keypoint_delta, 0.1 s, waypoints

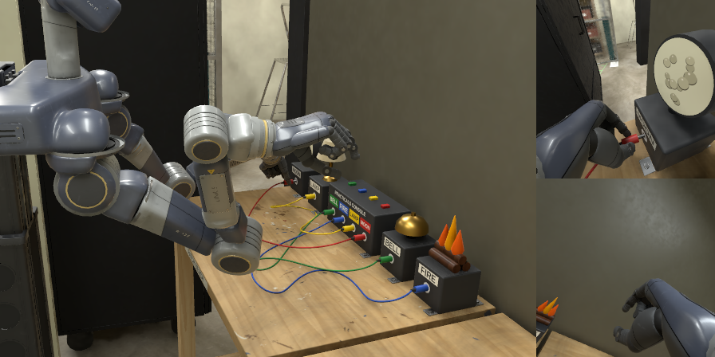R 130 287 903, 71 69 15, 67 -72 15, 14, tips 15 26 124, 15 68 125, 7 43 74, -10 40 66, -22 39 59. L 74 628 1783, 47 87 17, 35 0 -94, 2, tips 15 -36 124, 15 -59 126, 7 -45 63, -11 -43 56, -22 -42 51. Base. Camera 676, 1 33 94, 100 -2 0

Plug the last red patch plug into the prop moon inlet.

R500500500500500500500500500t500499500i500500500m500500499r500500499l501501500 L500501499499500504502500496t500500500i500500500m500500500r500500500l500501500 B500500500
